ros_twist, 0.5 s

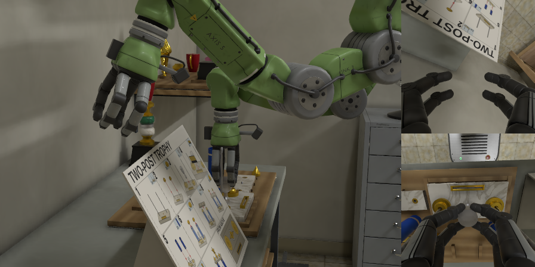R 401 -60 857, -1 0 -100, 0 100 0, 7, tips 19 -12 145, 18 11 145, -18 12 145, -18 -12 145. L 507 471 1084, 35 20 -92, -49 87 0, 54, tips 18 35 134, 18 -35 134, -18 -34 134, -18 35 134. Base. Camera 163 1415 1270, 20 -96 -19, -98 -20 0

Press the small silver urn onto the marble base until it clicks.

right_twist: {linear: {x: 0.000, y: 0.000, z: -0.003}, angular: {x: 0.00, y: 0.00, z: 0.00}}
right_gripper: {position: 0.013}
right_thumb: {thumb_x: 0.002, thumb_y: -0.051, thumb_z: 0.025}
right_index: {index_x: -0.002, index_y: 0.069, index_z: 0.038}
right_middle: {middle_x: -0.002, middle_y: 0.069, middle_z: 0.038}
right_ring: {ring_x: -0.002, ring_y: -0.070, ring_z: 0.040}
left_twist: {linear: {x: 0.000, y: 0.000, z: 0.000}, angular: {x: 0.00, y: 0.00, z: 0.00}}
left_gripper: {position: 0.054}
left_thumb: {thumb_x: 0.000, thumb_y: 0.000, thumb_z: 0.000}
left_index: {index_x: 0.000, index_y: 0.000, index_z: 0.000}
left_middle: {middle_x: 0.000, middle_y: 0.000, middle_z: 0.000}
left_ring: {ring_x: 0.000, ring_y: 0.000, ring_z: 0.000}
cmd_vel: {linear: {x: 0.000, y: 0.000}, angular: {z: 0.000}}
